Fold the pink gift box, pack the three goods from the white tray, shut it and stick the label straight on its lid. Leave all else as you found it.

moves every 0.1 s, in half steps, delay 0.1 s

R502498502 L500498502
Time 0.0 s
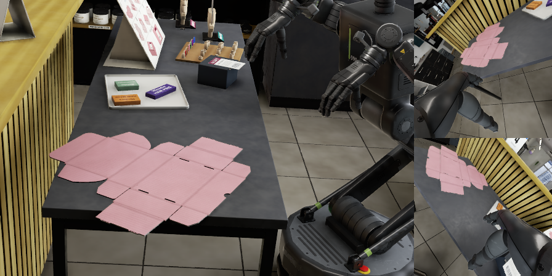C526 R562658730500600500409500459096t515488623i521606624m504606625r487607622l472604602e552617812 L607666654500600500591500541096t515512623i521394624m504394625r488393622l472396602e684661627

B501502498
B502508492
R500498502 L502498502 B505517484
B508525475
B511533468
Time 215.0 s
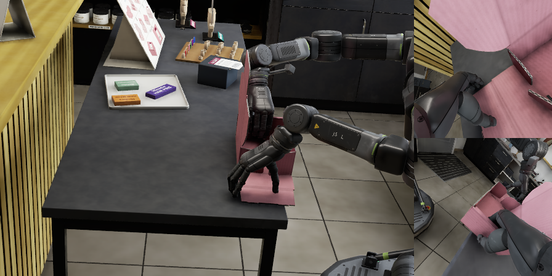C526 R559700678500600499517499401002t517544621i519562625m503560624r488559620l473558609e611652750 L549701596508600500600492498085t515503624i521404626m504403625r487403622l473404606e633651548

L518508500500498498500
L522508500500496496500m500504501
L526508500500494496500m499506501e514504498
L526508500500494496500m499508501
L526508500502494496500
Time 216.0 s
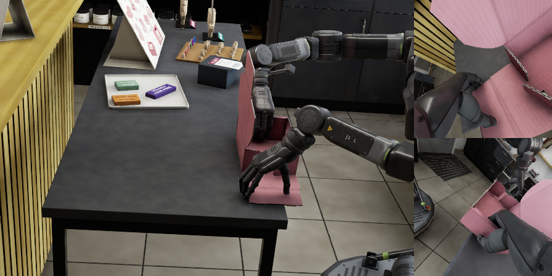C526 R559700678500600499517499401002t517544621i519562625m503561624r488560620l473558609e611652750 L556701595507600500600493504086t515503624i521402625m504403625r487403622l473404606e639655547

R504518504 L510478520514500504500
R504524504t504530482i501479491r500497499l500499500 L518488536528500510500m500498499
R504528504 L524498544534500514500i500499500m500495499
R504530504 L524502544536500514500e552538504
R506532504 L522502546536498514500
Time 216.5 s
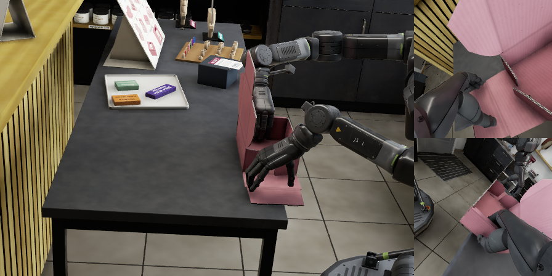C526 R559700678499600499517499401002t518544621i521562625m503560624r488559620l473558609e611653750 L559698601502599516600497504083t515503624i521404625m504406626r487403622l473404606e645660547

R506530504 L520502544534498512500
L512500530522500508500
L504498512
hold
L500500502500500500500
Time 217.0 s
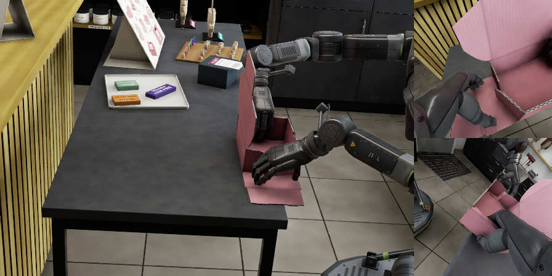C526 R559700678499600498517499401002t518544621i522562625m503560624r488559620l473558609e611653750 L563698610494593537600505505085t515503624i521403625m504404625r487403622l473404606e654667548

hold
hold
L498498500
L498498504
L496502522
L496504544
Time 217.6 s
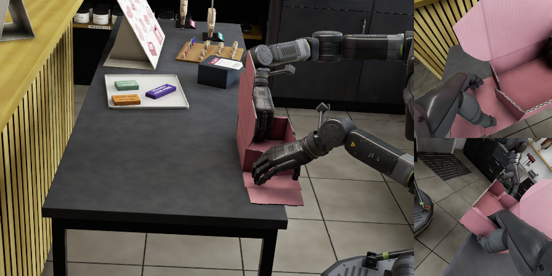C526 R559700678499600498517499401002t518544621i522562625m503560624r488559620l473558609e611653750 L563698611494592538600505505085t515503624i521403625m504404625r487403622l473404606e654667548

L495506556
L493506556498500500500
L493504558492500500500
L495502560484500500500
L499502558478500498500
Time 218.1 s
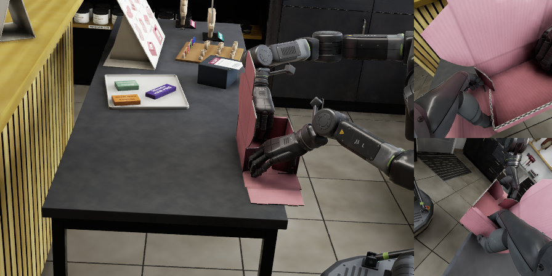C526 R559700678499600499517499401002t518544621i522562625m503560624r488559620l473558609e611653750 L562700624494594534600505505085t513503624i520403625m504404625r487403622l473404606e642661548

L498502554474498498500
L498502548474498500500t503501500
L496502540480498500500t503502500
L498500526488500500500
hold
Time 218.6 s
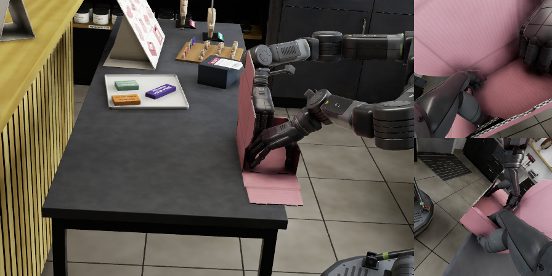C526 R559700678499600498517499401002t518544621i522562625m503560624r488559620l473558609e611653750 L561701635494599515600505505084t514503624i521403625m503404626r487403622l473404606e614633556

Lt503501500m501499499
hold
Lt503501500m501498499
L500500502m501498500
hold
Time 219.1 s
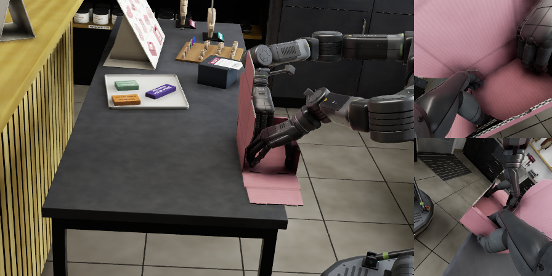C526 R559700678499600498517499401002t518544621i522562625m503560624r488559620l473558609e611653750 L561701635494599514600505504085t515503624i521403625m504404625r487403622l473404606e611631558

hold
hold
hold
hold
hold
Lm499500500
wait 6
Lm500500501
hold
hold
hold
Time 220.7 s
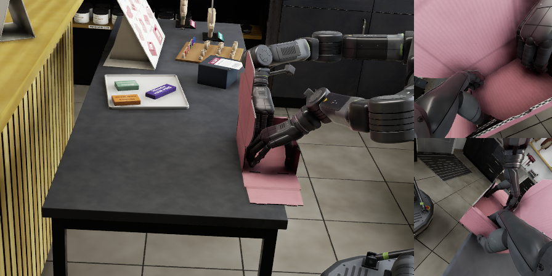C526 R559700678499600498517499401002t518544621i522562625m503560624r488559620l473558609e611653750 L561701635494599514600505504085t515503625i521403625m504403626r487403622l473404606e611631557

hold
Lm500500499
hold
hold
hold
L500498476510500500500t502501499
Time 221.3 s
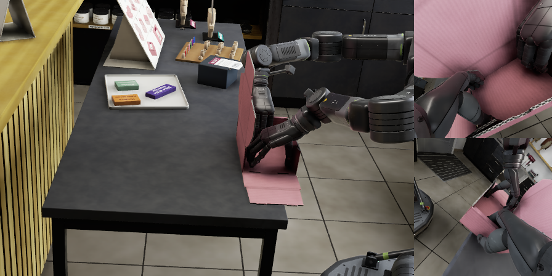C526 R559700678499600498517499401002t518544621i522562625m503560624r488559620l473558609e611653750 L561701635495599514600505504085t515503625i521403625m504404625r487403622l473404606e611631557

L500496454520500500500
L499498444524500502500t500501499e630654447
L500498450522502502500t499502500m501499500e612630477
L500498458518502502500t498501500
L502498462514500500500t498501500m501500500
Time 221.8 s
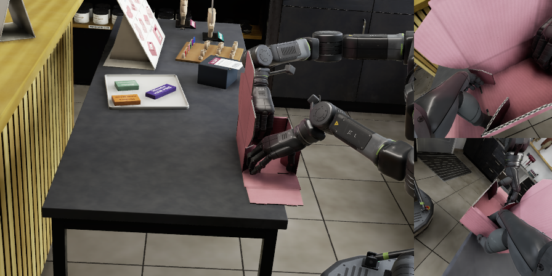C526 R559700678499600499517499401002t518544621i522562625m503560624r488559620l473558609e611653750 L561700625494595530600505504085t517504624i521403625m504403625r487403622l473404606e634656548

L502496460512500500500m499500500
L502494452514500500500t499499500m499500500
L500492454512500502500
L500494474
hold
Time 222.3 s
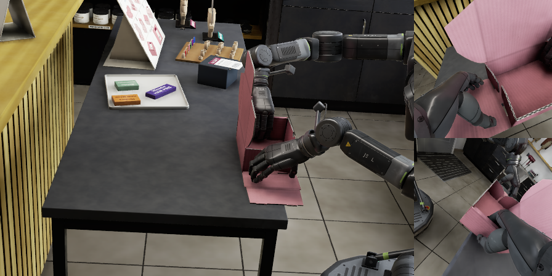C526 R559700678499600499517499401002t518544621i522562625m503560624r488559620l473558609e611653750 L562699614493591541600505505085t515503624i521403625m504403625r487403622l473404606e651670549

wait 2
L500500502
Rt502525487i498483494m501493497r500498500l500501500
R506526502t500510496i499493498m500497499r500499500l500501500
R504522502t500499500i501500500m500501500r500501500
R502518502t500499500i501501500l500501500
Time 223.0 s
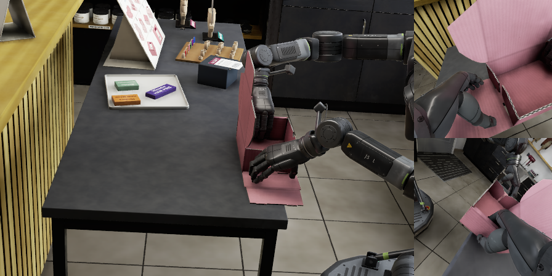C526 R559701678499600499517499401004t518543621i521562625m504561624r488560621l473559609e611653750 L562699614493591541600505505085t515503624i521403625m504403625r487403622l473404606e652671550

R500506502t500499499i501502500m500502500r500502500l500502500
R502500502t500499499i500503500m500503500r500503500l500503500
R502496502t499494500i500506500m500505500r500506500l500506500
R502496500t498481502i500514501m500511501r500512501l500511501
R502496500t497477503i499520500m500516501r500513501l499514501
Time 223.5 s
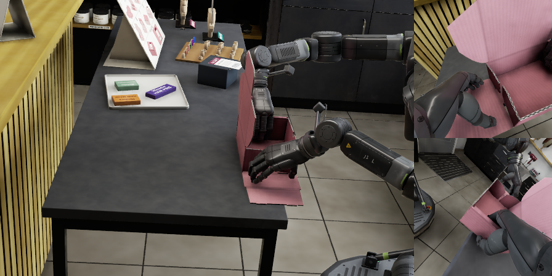C526 R559701678500600500517500401013t518538621i522567624m504565624r488564620l473564609e611653750 L561699614493591541600505505085t515503624i521403625m504403625r487403622l473404606e652671550

R502496500t498476503i499518501m500517501r500514501l499518500
Ri499509500m500511500r500512500l500514499
R502498498500502500500i500501500l500510499
R500498496500504500500i500497500
R498498494500506500500i500498500l500502500
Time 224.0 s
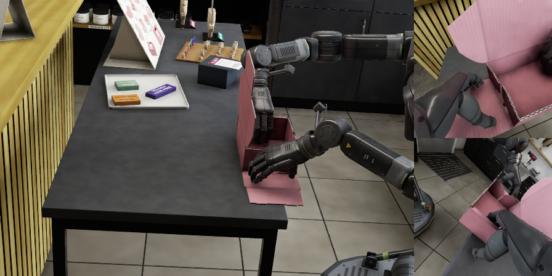C526 R559700677500600500516500401058t516511625i521585625m503584625r488583621l472585609e611652749 L561699614493591541600505505085t515503624i521403625m504403625r487403622l473404606e652671550

R498500492
R500500492500504500500
R500500494500506500500
R498498494
R498498494500504500500
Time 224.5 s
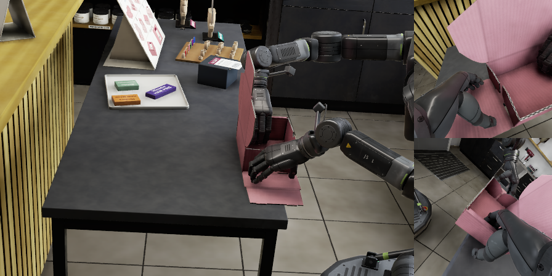C526 R558701675500600500511500401058t516511625i521583625m503584625r488583621l472586609e611652748 L561699614493591541600505505085t515503624i521403625m504403625r487403622l473404606e652671550

R498498492500504500500
R498500494500506500500
R498500494498506502500
R500500494498506502500
R500498494500506500500
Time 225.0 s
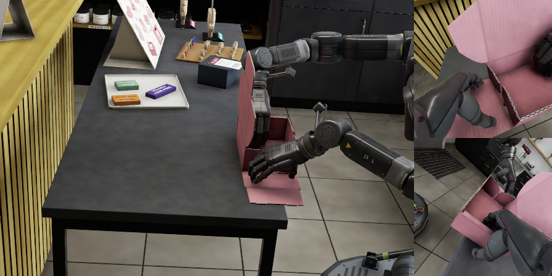C526 R557701673500600500507500400058t516511625i521583625m503584625r488583621l472586609e610652747 L561699614493591541600505505085t515503624i521403625m504403625r487403622l473404606e652671550

R498500494
R500506494500502500500
R502514496e498500494
R504522498
R502532502t499499500m501501501
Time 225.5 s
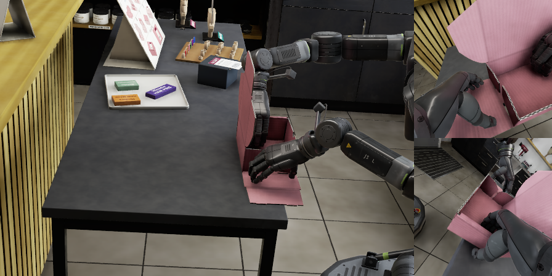C526 R556701672500600499504499400056t516511625i521581625m503583625r488583621l472586609e610652746 L561699614493591541600505505085t515503624i521403625m504403625r487403622l473404606e652671550

R502534502i500503501
Ri500504501
Ri500505501
Ri500506501
Ri500507502m500503502
Rt499500499i500508501m500503502
R502532504m500504502
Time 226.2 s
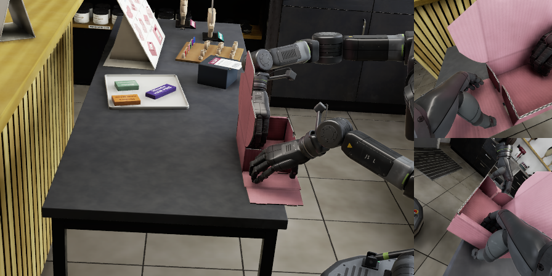C526 R556701671500600497504497400056t515510625i521580625m504582625r488583621l472586609e610653746 L562699614493591541600505505085t515503624i521403625m504403625r487403622l473404606e652671550

R502532504i500509501
Ri500510501
Rt500500501m500504502
Ri500511501
Ri499511500m500504501
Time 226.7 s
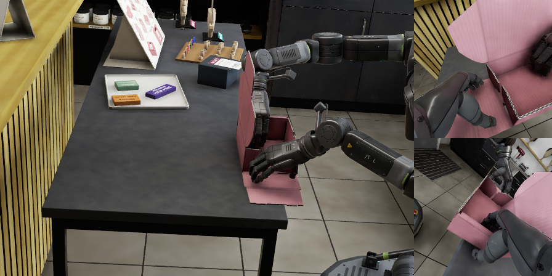C526 R556701671500600496504496400057t515510624i521581626m504583625r488583621l472586609e610653746 L562698614493591541600505505085t515503624i521403625m504403625r487403622l473404606e652671550

Ri499512500
R502532500510500496500
R502532500510500492500m500504501
R502530500508500490500t501500499i500512499
R504530500508500490500i500513499
R504530500510500490500i500510499
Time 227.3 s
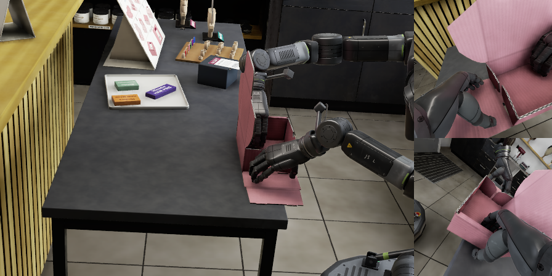C526 R556701671505600496504496400062t514509624i521589626m504583624r488583621l472586609e610653744 L562699614493591541600505505085t515503624i521403625m504403625r487403622l473404606e652671550

R504528504508498488500i500495500m500505503
Rt502503500i500491500m500506504
Rt501507500i500496500m500502503
Rt501514500i500496501m500499503
Rt500501501i500496501m500503503
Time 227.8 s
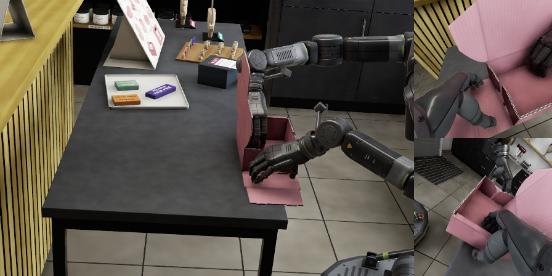C526 R556702671508600497504497400059t515510624i521587625m504581623r488583621l472586609e610653741 L562699614493591541600505505085t515503624i521403625m504403625r487403622l473404606e652671550

Ri500495501
Ri500494500m501504504
R504530508t500495501m501505504
Rt500495500i501493499m501506504
R504532508
Rt500495500m501507504
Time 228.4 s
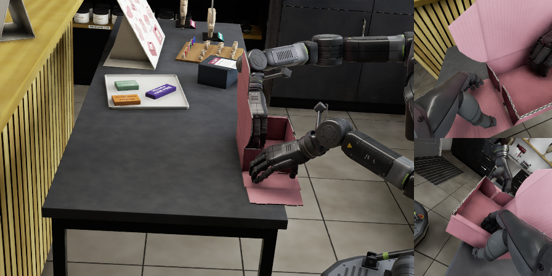C526 R556701671508600497504497400054t515513625i521582625m504581624r488583621l472586609e610653741 L562698614493591541600505505085t515503624i521403625m504403625r487403622l473404606e652671550

Rt500495500i500502501m501508505
Ri499503501
Rm501509505
R506532508508500492500i499503500m501510505
R506532508508500490500
R506532506508498490500m501511505
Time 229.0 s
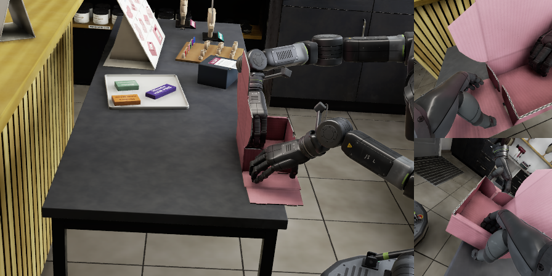C526 R556701671509600497504496400059t515508625i521582626m504581624r488583621l472586609e610653741 L562698614493591541600505505085t515503624i521403625m504403625r487403622l473404606e652671550

R506532506510498490500t500502500
R506532506510498490500m501511505
Rt500503500i500499500m501512505
hold
hold
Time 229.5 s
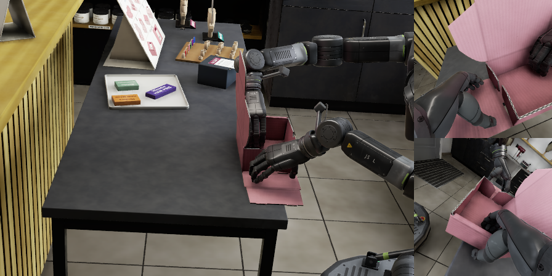C526 R556701671512599497504496400058t515509625i521584626m504581624r488583621l472586609e609653739 L562698614493591541600505505085t515503624i521403625m504403625r487403622l473404606e652671550

hold
Rm502513505 L512486472500512504500t500504500i500496500m500496500r500496500l500496498
L527472442500524512500t500509499i500491499m500491500r500492500l500493496
L537462420500530516500l499493496
L539460416500534518500r500494500l499494497
L541462414500536518500
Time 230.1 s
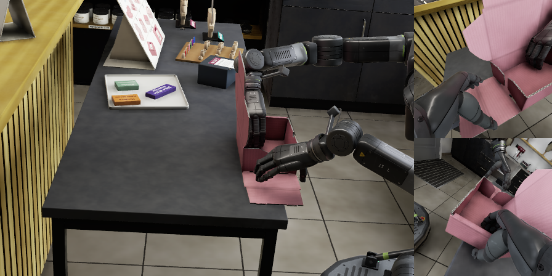C526 R556701671512599497504496400057t515510625i521583626m504581625r488583621l472586609e609653739 L567694604493591542599512492096t515511623i521395624m504396625r487396622l473400605e663675552

Rm501514504 L543464414500536518500
L543466412500536518500
L543468410500536518500
Rm501514504 L543474412500536518500
L545480410500538516500
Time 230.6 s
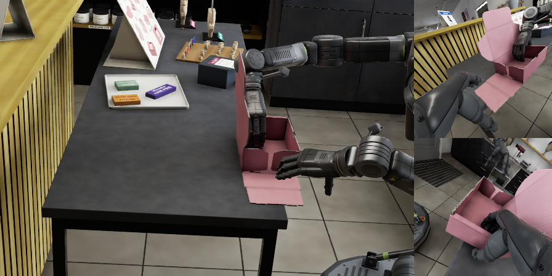C526 R556701671512599497504496400057t515510625i521583626m504582625r488583621l472586609e609653739 L578685581491589545589528463096t515512623i521394624m504394625r487393622l472396602e673681556

Rm501515504 L543486408500538516500
L543496408500536516500
L539518414500536516500
L533542426498536516500e480476484
L512570462498536516500e482478486
